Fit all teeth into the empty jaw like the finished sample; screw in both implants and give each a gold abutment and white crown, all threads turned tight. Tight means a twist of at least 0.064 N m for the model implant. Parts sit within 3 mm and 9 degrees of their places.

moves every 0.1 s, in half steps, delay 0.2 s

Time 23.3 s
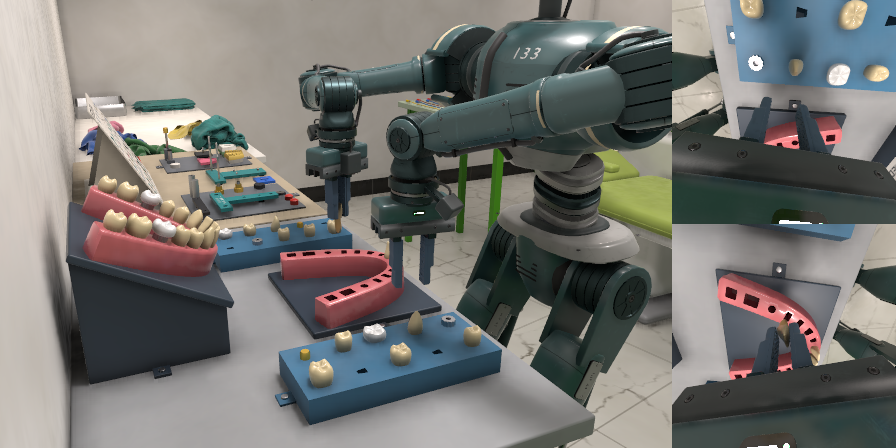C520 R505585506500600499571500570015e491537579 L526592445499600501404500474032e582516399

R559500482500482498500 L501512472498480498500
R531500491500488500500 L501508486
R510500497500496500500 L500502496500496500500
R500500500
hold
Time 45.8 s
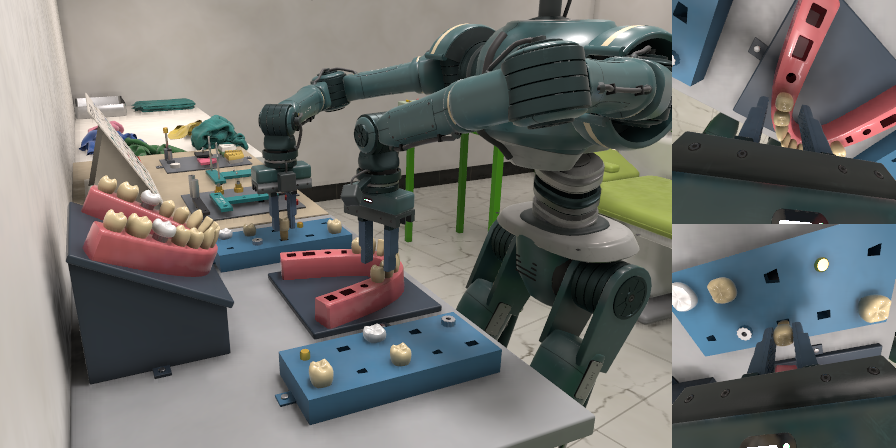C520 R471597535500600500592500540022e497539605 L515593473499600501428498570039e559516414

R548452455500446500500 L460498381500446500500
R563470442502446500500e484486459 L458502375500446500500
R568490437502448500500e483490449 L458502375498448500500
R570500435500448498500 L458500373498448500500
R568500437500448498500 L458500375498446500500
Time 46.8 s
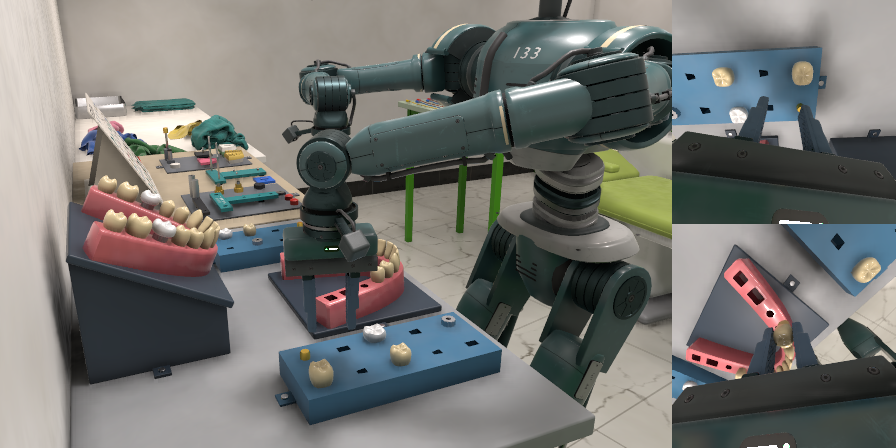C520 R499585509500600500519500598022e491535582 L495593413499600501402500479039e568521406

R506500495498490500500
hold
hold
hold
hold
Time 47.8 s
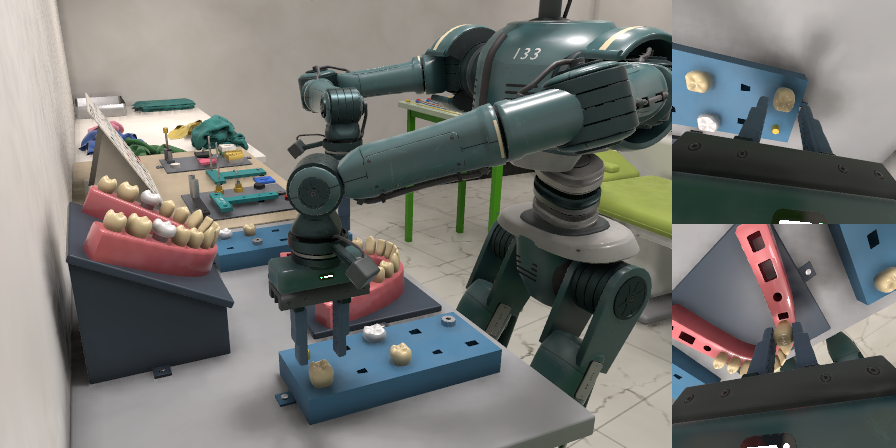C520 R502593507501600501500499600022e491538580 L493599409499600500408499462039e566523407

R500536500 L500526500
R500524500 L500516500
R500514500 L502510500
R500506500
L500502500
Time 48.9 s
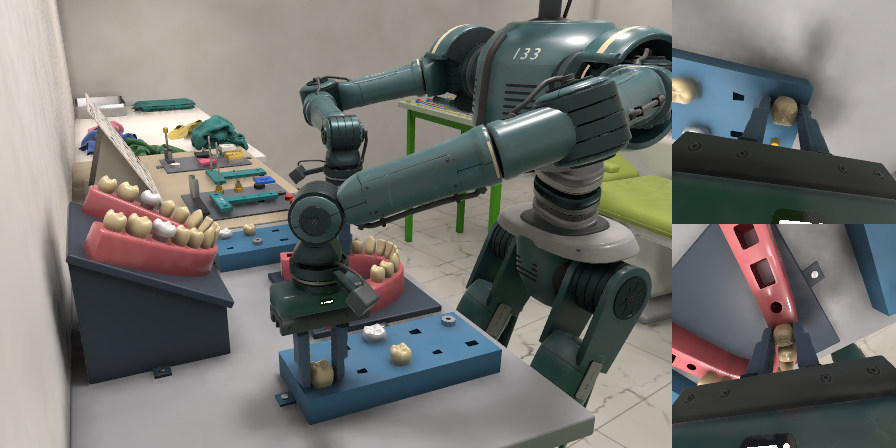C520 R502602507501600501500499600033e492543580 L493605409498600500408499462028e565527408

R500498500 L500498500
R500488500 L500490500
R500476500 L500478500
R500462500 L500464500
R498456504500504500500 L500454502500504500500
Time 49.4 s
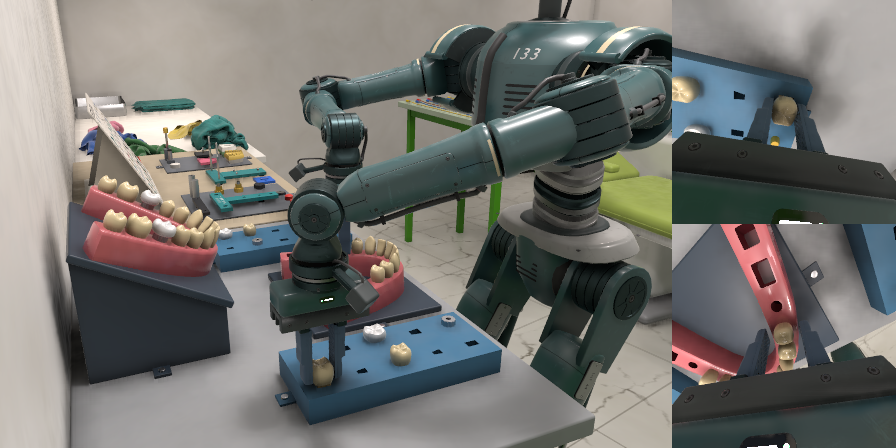C520 R502599507501600501500499600039e492542580 L493603409498600500408499462028e566526407

R498468522500522500500 L501438508500524498500
R496484543500542500500 L502428524500546498500
R492494563500552500500 L510438559502558500500
R491498573500554500500 L517458593502560500500
R492500579500554498500 L521480611500558500500
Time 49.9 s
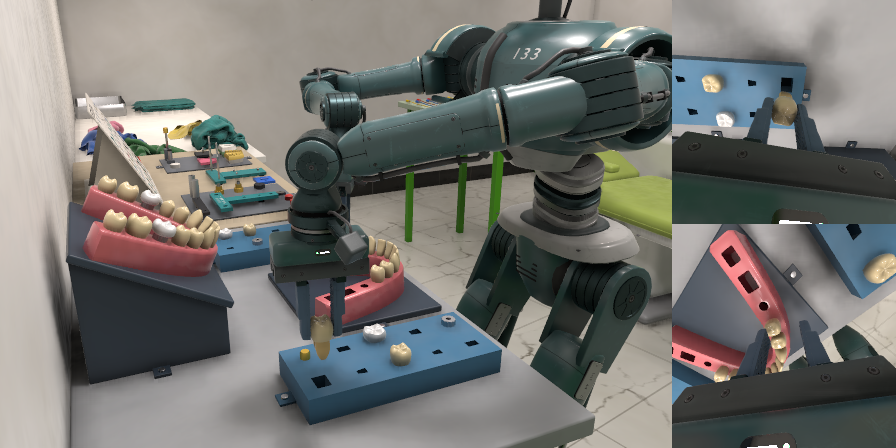C520 R501592515500600500526500597039e492539589 L494588415499600500401499490028e568518406

R492500581500552498500 L520492619500558500500
R492502579500552500500 L520500621502558498500e478486518
R491502573500552500500 L520500619502558498500
R492502563500552500500 L521500609500558500500
R493504553502552500500 L517500595500558500500
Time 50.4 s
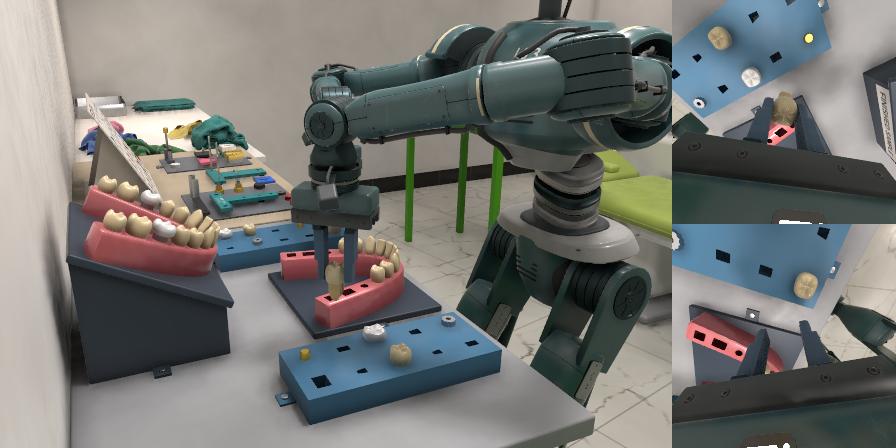C520 R498592536501600499569500573039e499538611 L499585446500600501410499543028e564514410

R496508539502554500500 L513500575502558500500
R497512526500550500500 L509502553502554500500
R499508514500530500500 L505502530502534500500
hold
hold
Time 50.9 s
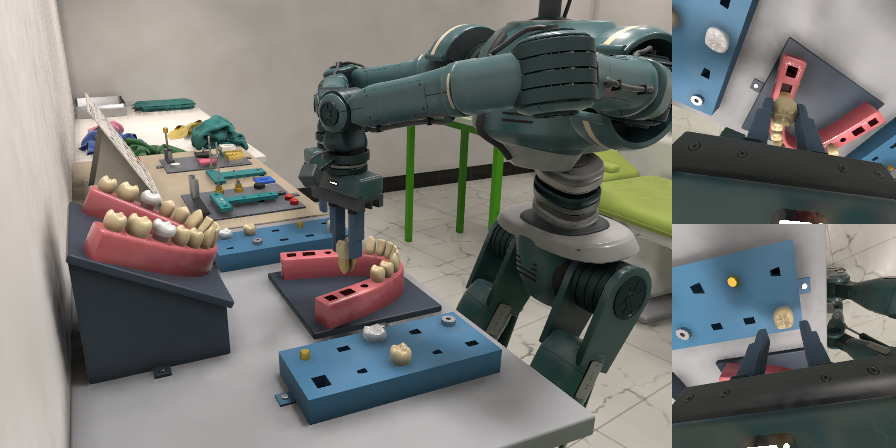C520 R497594546501600499593500537039e505538620 L503585464499600501439499580028e558515414

R500500498500500500500
hold
R500502500 L500502500
R500516500 L500520498
R500530498e500506500 L500542500498500498500
R500536498e500508498 L500554500
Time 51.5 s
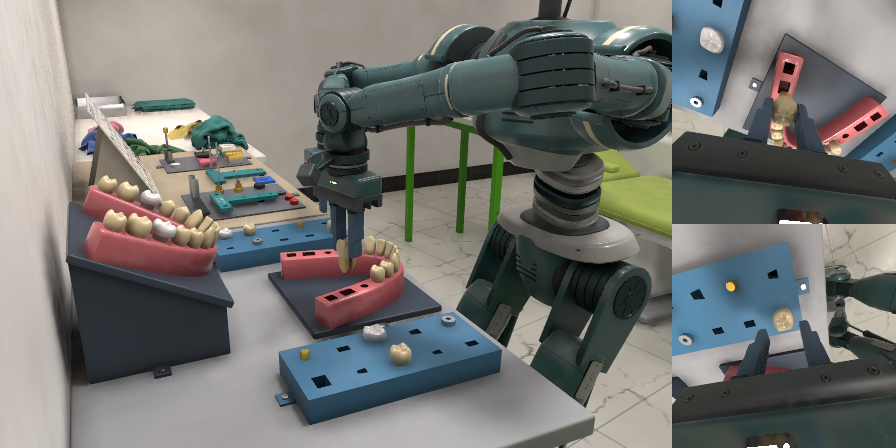C520 R497595545500600500593500537039e505538620 L503587464500600501440499580028e558516414

R498536500e500508498 L500554500
R500532500 L500546500
R500524500 L500534500
R500516500 L500524500
R500510500 L502516498
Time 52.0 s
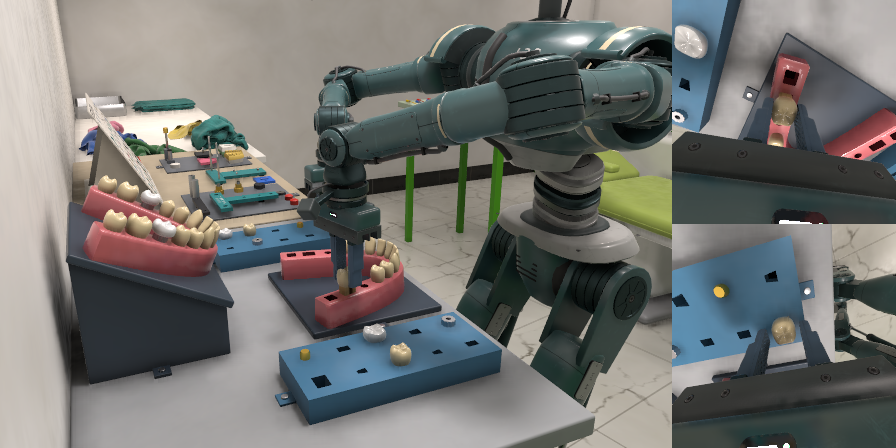C520 R497604545501600500593500537039e505541619 L502599464500600501440499580028e556522416

hold
R500502500
hold
hold
R500500500500500500483 L502500498500500500510
hold
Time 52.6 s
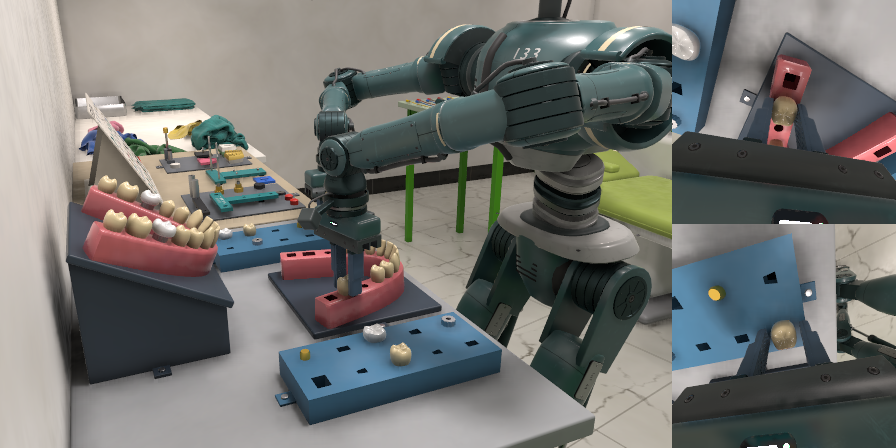C520 R497606545500600500593500537039e505541619 L502601464500600501440499580028e556523416

L500500500
hold
R500498500
R500488500 L500488500
R500476500 L500476500
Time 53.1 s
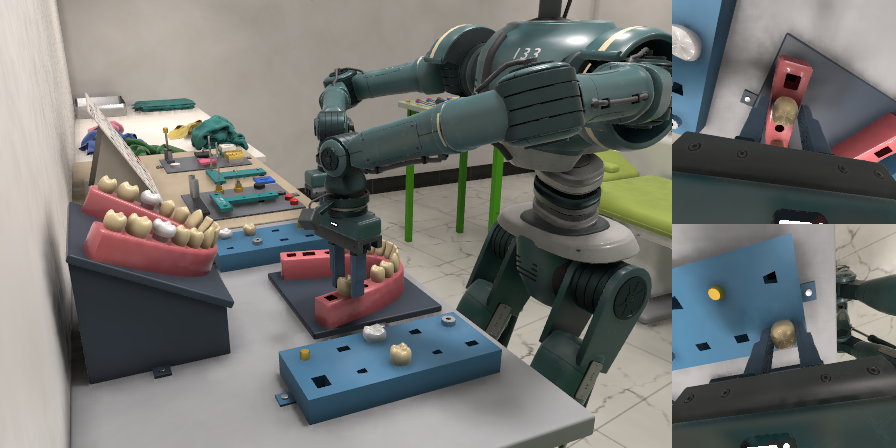C520 R497606545501600500593500537028e505541619 L503601464500600501440499580038e556523415

R500466500 L500462500e500474502
R500456500500496500500 L502456496500496500500
R498446496500476500500 L510468477500476500500
R495440486500454500500 L517484452500454500500
R490442461502442500500 L525494429500442500500
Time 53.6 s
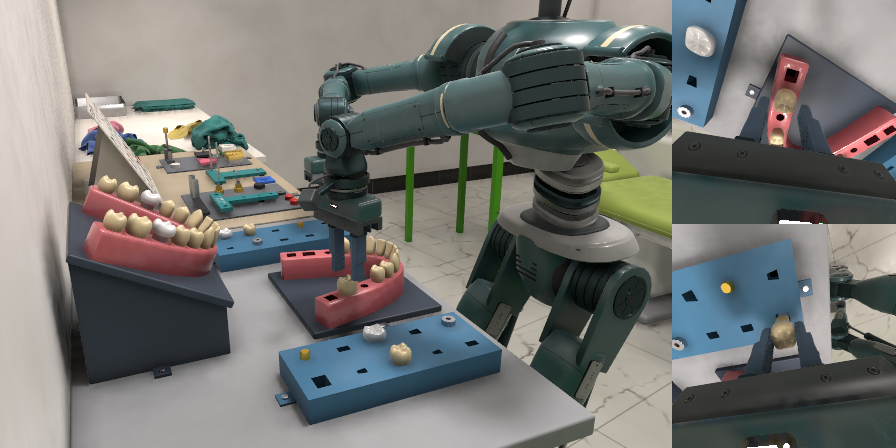C520 R497595545500600499590500543028e504537620 L503593462500600501434499575038e559518414

R482450437502440500500 L530498417500440500500
R476470418500442500500 L532502411500442500500
R473490410500442500500 L534502410500442500500
R473500406500442502500 L534500412500442500500e561496468
R473500408500442502500 L532500415500442498500
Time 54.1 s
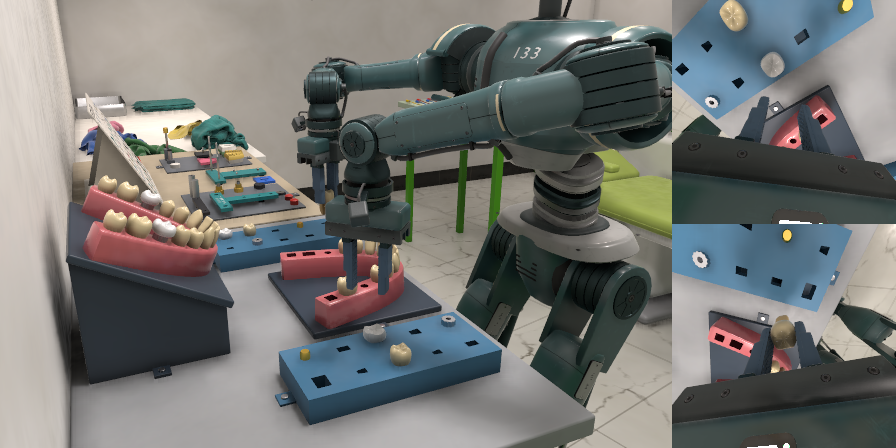C520 R492585528501600500555499584028e495535602 L511592440499600501405499530038e574518402

R476500420500442500500 L527500425500442498500
R479500432498440500500 L524504437498442500500
R485500447498440500500 L517508452498442500500
R488500463500446500500 L511510469500446500500
R494500480500466500500 L504508483500466500500
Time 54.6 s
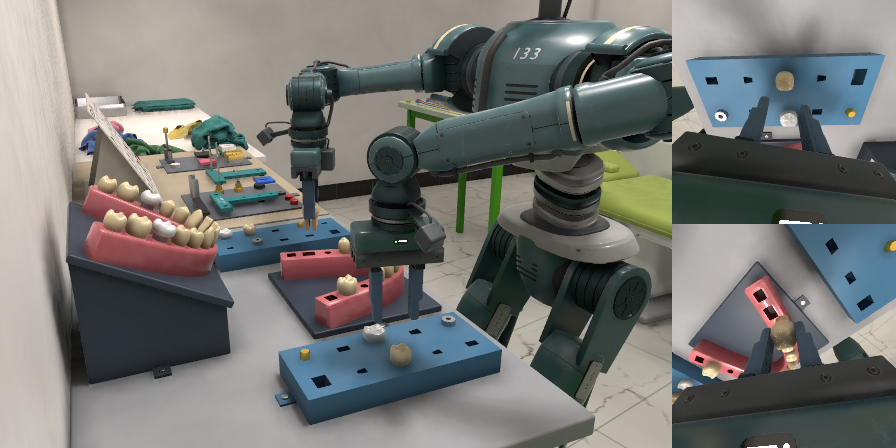C520 R486585508501600500503500600028e491535582 L518593421499600501403499476038e587518397

R497500492
hold
hold
hold
hold
R502522502 L500516500
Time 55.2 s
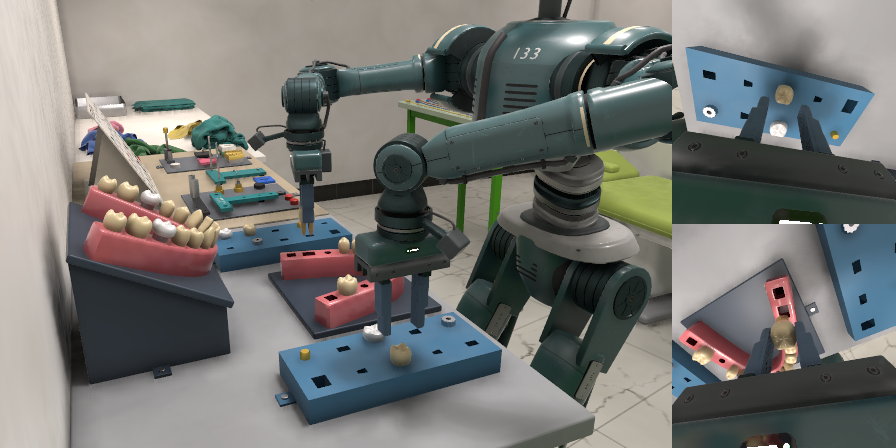C520 R485585505501600500488500599028e491534579 L519594419499600500408499462038e588519396

R502544502 L500530498
R500554500 L500538498
R500552500 L500536500
R502546500 L502532500
R500536500 L500524500e490504503
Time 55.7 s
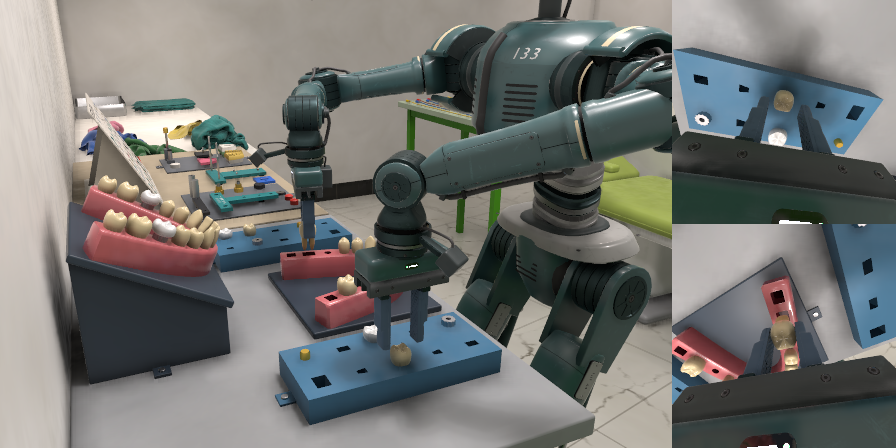C520 R485595505501600501488499599028e491539579 L519601419499600501408500462038e587522397

R500524500 L500518500
R500514500 L500510500
R500506500
R500502500 L500500500
hold
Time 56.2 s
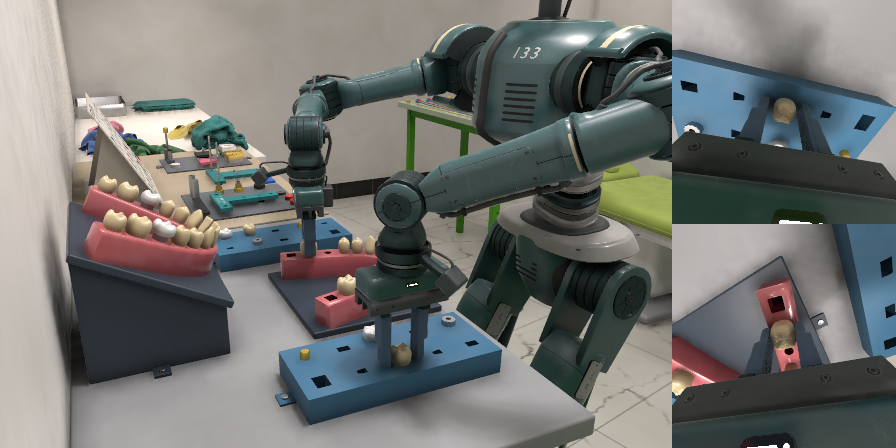C520 R485601505501600501488500599028e492542579 L519605419499600500408499462038e586523397

hold
R500500500500500500510 L500500500498502500482
hold
L500500500500500500500
hold
R500498500 L500498500
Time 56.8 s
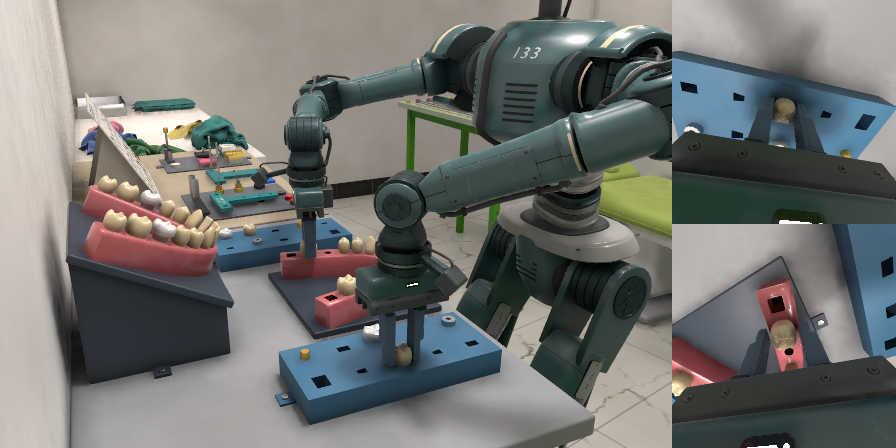C520 R485602505501600501488500599038e492542579 L519605419499600500407499462025e586523397

R500488500 L500490500
R500476500 L500478500
R500462500 L500466500
R498456502500504500500 L500456502500504500500
R484468518500520500500 L496448504500520500500
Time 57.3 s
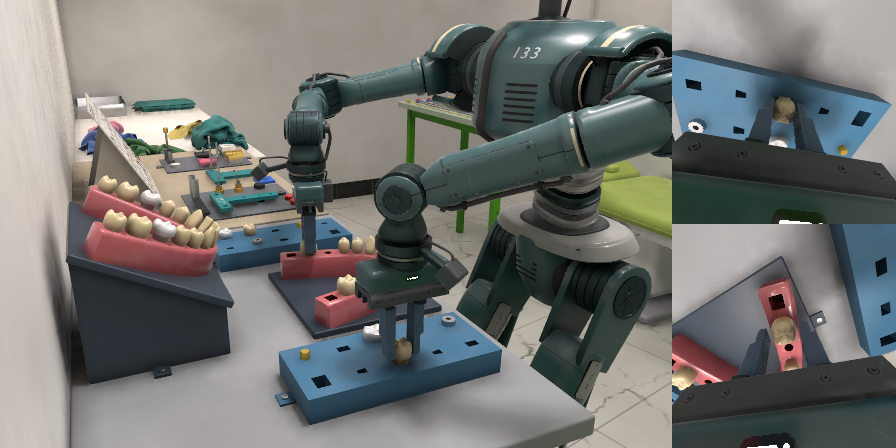C520 R485597505501600501488500599038e491540579 L519601419499600500407499462025e587521397

R469484535500538500500 L493444509500540500500
R457494550498548500500 L485444528500550498500
R449498559500552500500 L474450547500550498500
R446502564500552500500 L464468564500550500500e448480523
R444502564500550500500 L457488572500550500500e440486528
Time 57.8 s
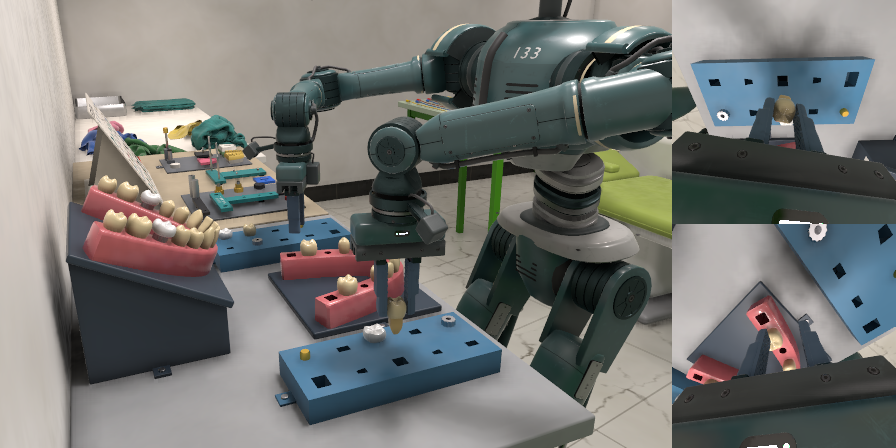C520 R477592515501600500522500598038e492538588 L516587425499600500400499495025e585516398

R442500566500550500500 L453498577500552500500e431494535
R442500566500548500500 L455500577502550500500e435498536
R446500564500550500500 L457500574502550500500
R450502561500550500500 L459500572500550500500
R455502553500550502500 L464500564500550500500
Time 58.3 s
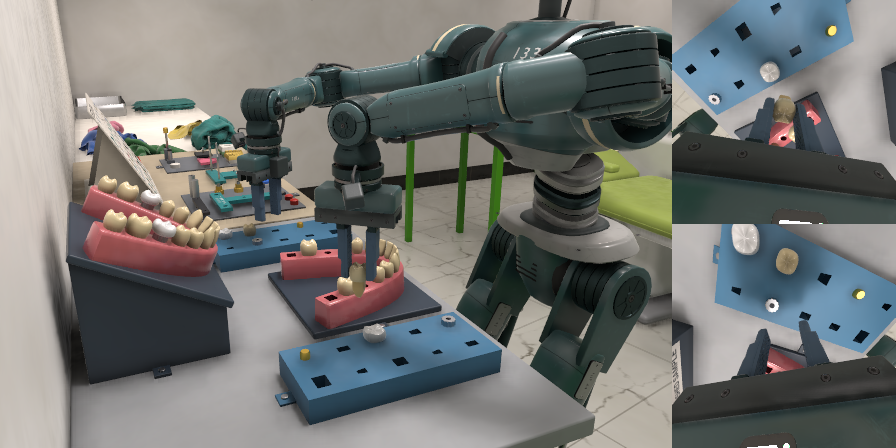C520 R462592533501600499564500577038e495537600 L504585445500600501409500542025e567514407

R462506544500550502500 L469500553500550502500
R473510531500548500500e503496510 L476500541502550502500
R482512522500546500500 L483500530500546500500
R491506509500530500500 L491500515500530500500
R496504502 L496500504
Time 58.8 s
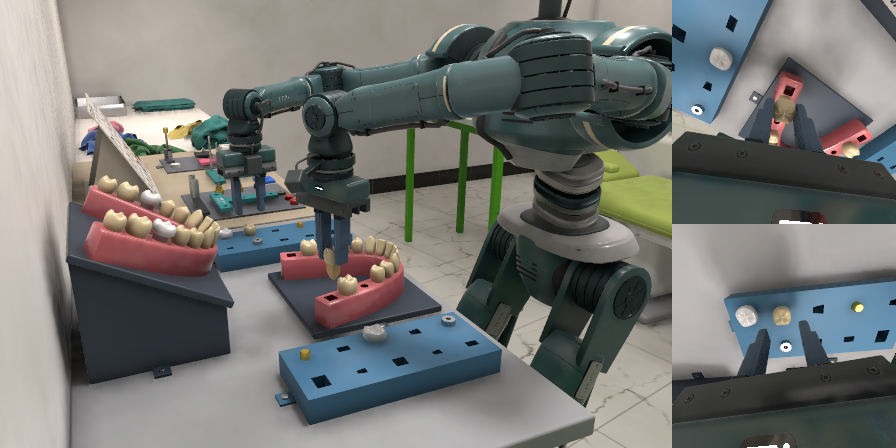C520 R453594544500600499591500541038e496537605 L496585458500600501437499578025e557516415

R500500500
L500500500
hold
hold
R502514498 L502522500
R504530496500498502500 L502544502
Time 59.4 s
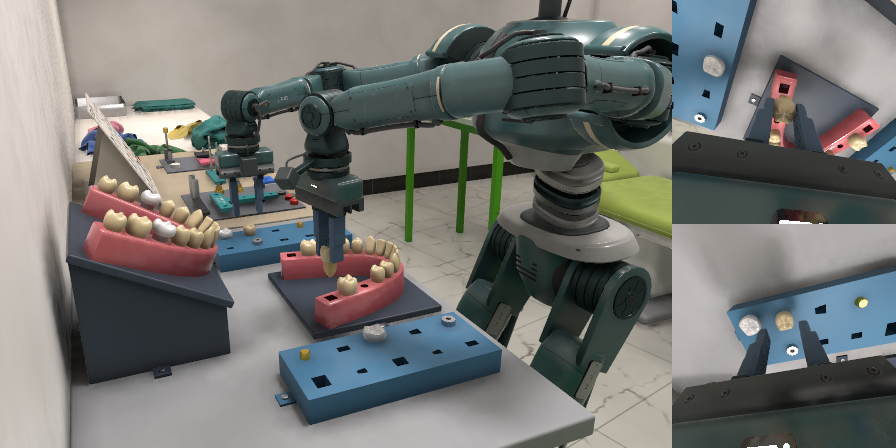C520 R452594544501600499593500537038e496537605 L496585459500600501441499581025e557516416

R502538498 L500554502
R500536500 L498552500
R500530500 L500546500
R502524498 L500536500
R502518500 L500524500
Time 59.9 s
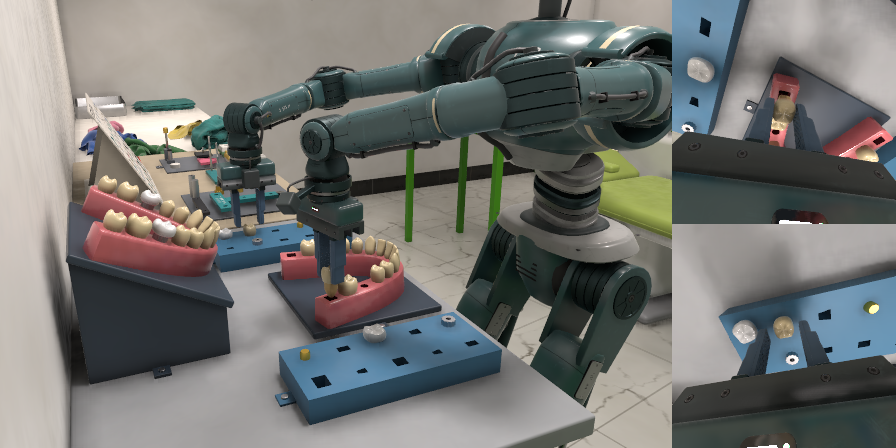C520 R453602544500600499593500537038e497540604 L496597459500600501441499581025e555522417

R500510500 L500514500
R498504500 L500506500
hold
hold
hold
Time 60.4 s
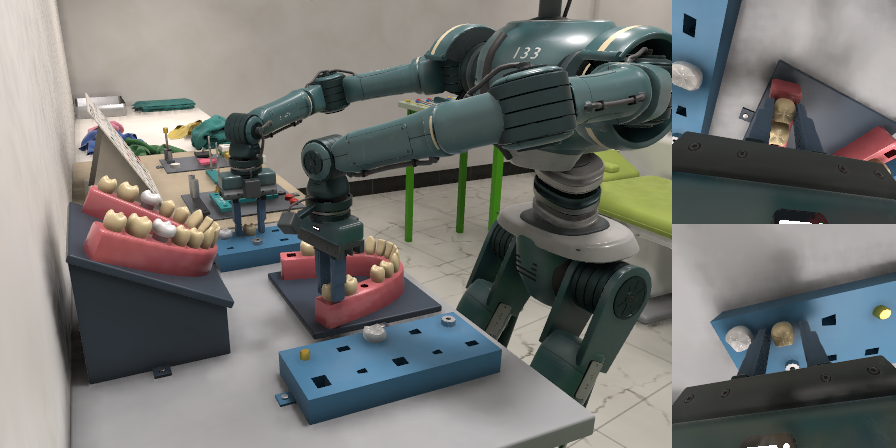C520 R453606544500600499593501537038e497541604 L496601459499600501441499581025e555524417

R500500500500500500482 L500502500500500498510
L500502500500500498509
L500502500500500500500
hold
hold
hold
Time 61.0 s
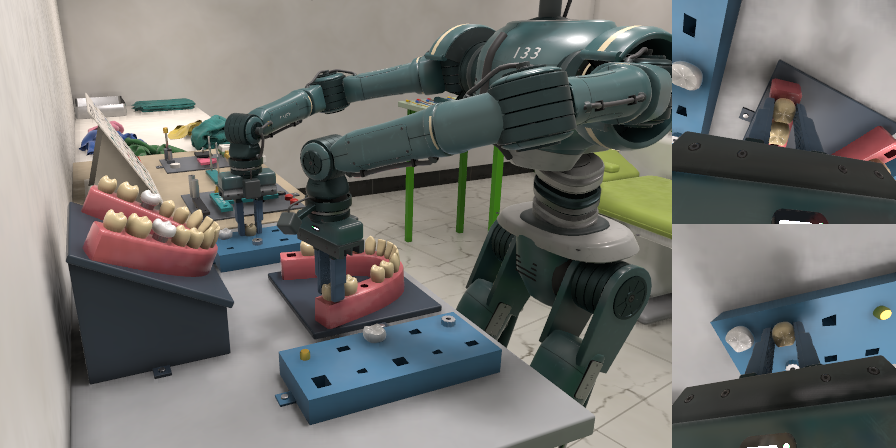C520 R453606544500600499593501537025e497541604 L496601459500600501441499581027e555524417

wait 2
R500494500 L500492500
R500484500 L500482500
R500470500 L500468500
R500460500 L500458500e502472500
R502452498502488498500 L512460495500492500500
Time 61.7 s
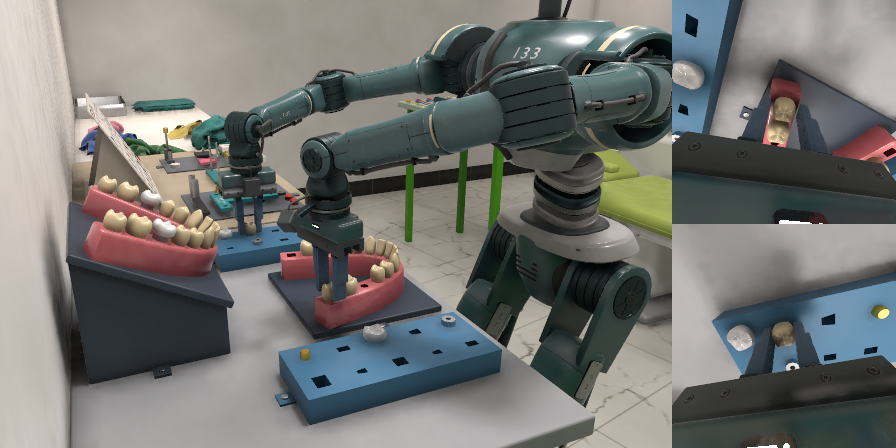C520 R453603544500600499593501537025e497540604 L496599459500600501441499581034e555523417

R504446496502468498500 L529476489500478500500
R510442481500454500500 L549490483500468500500
R523444464500450500500 L562498478500464500500
R535458444500450500500 L568498475500464500500
R542478432500450500500 L574500473500464500500
